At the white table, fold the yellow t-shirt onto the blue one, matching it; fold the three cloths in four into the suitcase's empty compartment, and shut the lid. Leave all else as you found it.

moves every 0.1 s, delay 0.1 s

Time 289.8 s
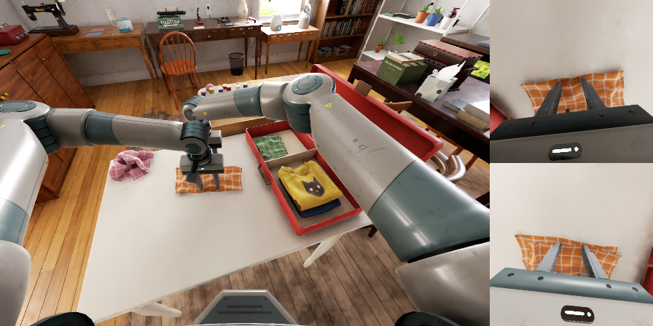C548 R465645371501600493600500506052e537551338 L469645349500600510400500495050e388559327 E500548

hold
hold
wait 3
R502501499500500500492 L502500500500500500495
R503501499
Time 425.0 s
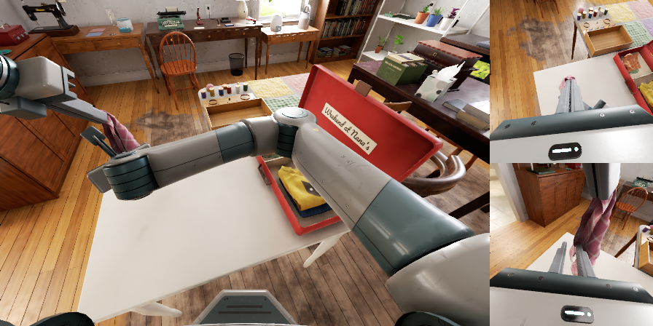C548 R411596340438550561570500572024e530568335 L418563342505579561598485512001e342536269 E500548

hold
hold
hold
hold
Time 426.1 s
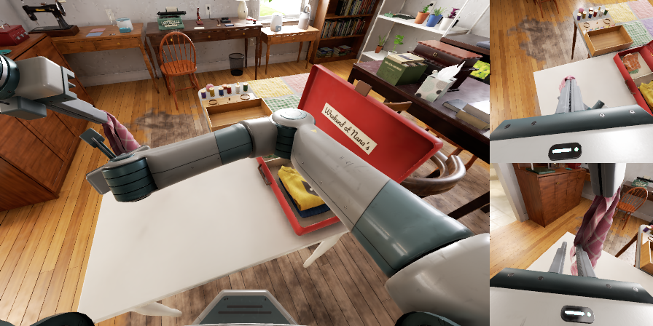C548 R410597340438550561570500572024e528569335 L418563342505579561598485512001e342536269 E500548

R496510497
R496511497
R497512497
R498512497
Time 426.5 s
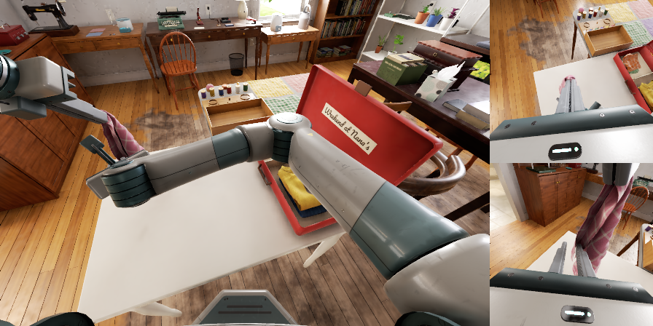C548 R409600339438550561570500572024e527571334 L418563342505579561598485512001e342536269 E500548

R499511497
R500510498
R500509498
R501507499
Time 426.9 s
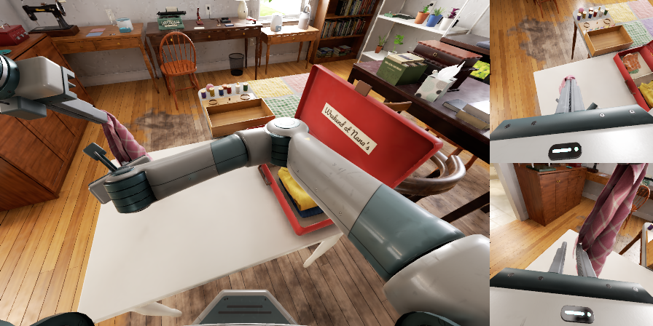C548 R408605339438550561570500572024e527574333 L418563342505579561598485512001e342536269 E500548

hold
hold
hold
hold
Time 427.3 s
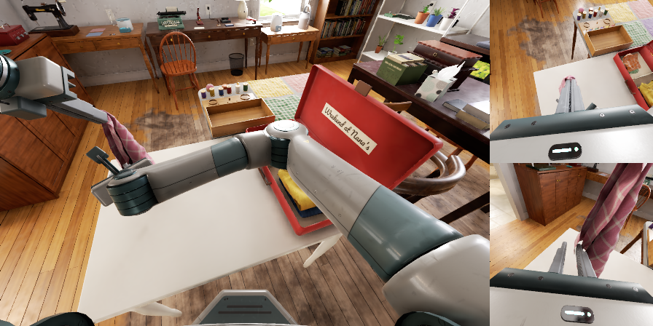C548 R408606339438550561570500572024e527575333 L418563342505579561598485512001e342536269 E500548

R500502499
R500505500500500500492
R501508501
R502509502500500500494e502503500
R504507503
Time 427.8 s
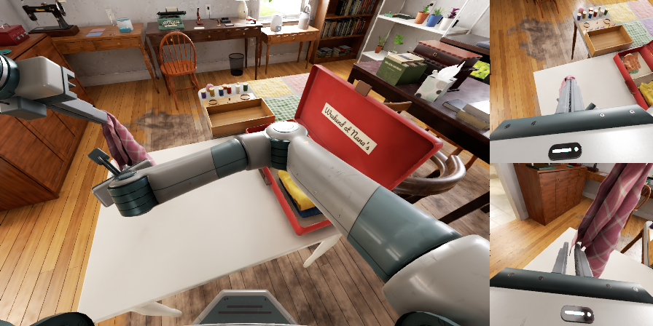C548 R408608339438550561570500572009e527576333 L418563342505579561598485512001e342536269 E500548

R504503503500500500491
R505501503
R505499503
hold
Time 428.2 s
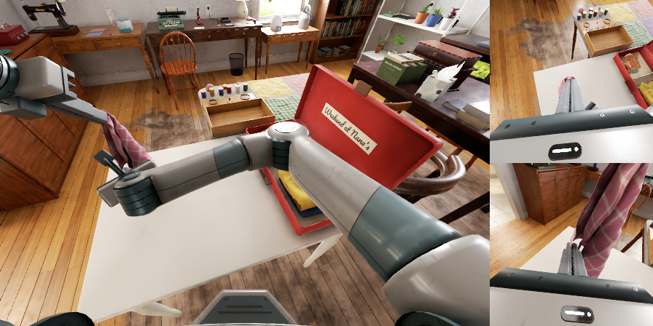C548 R409610340438550561570500572002e528576333 L418563342505579561598485512001e342536269 E500548

R503499501
R502499500
hold
hold
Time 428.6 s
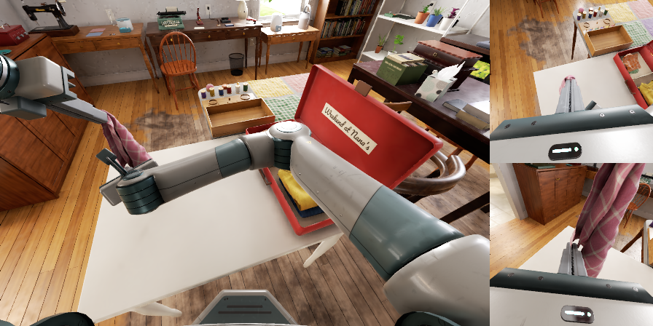C548 R409610341438550561570500572002e529576333 L418563342505579561598485512001e342536269 E500548

hold
hold
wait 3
R502499498 L502499499500498499500
R503498497499500500500 L502499500499495498500
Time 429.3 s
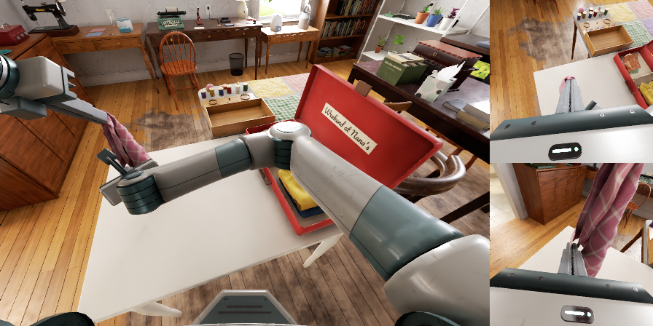C548 R409610341438550561570500572002e529576334 L418563342505579561598485512001e342536269 E500548

R504498495498501499500 L502499501498492495500
R505497494498502498500 L502499502497489493500
R506497492498502498500 L502499503497486491500
R507497491498502498500 L502498503496483490500
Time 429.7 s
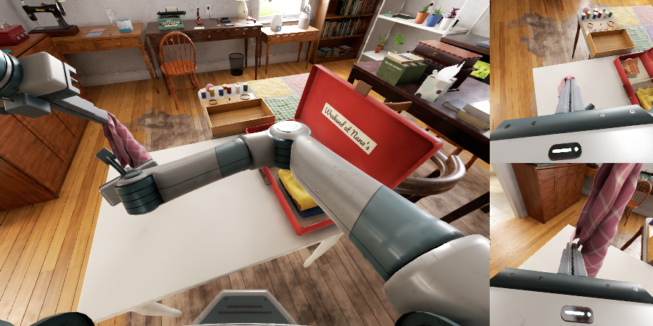C548 R410610340439552560571500571002e529576333 L418563343504580559596480521001e342536271 E500548

R508497491497502497500 L503498504496482489500
R509496491497503497500 L503498504495481489500
R509495491497503497500 L503499505495481489500
R509495491497503497500 L503499505496481488500
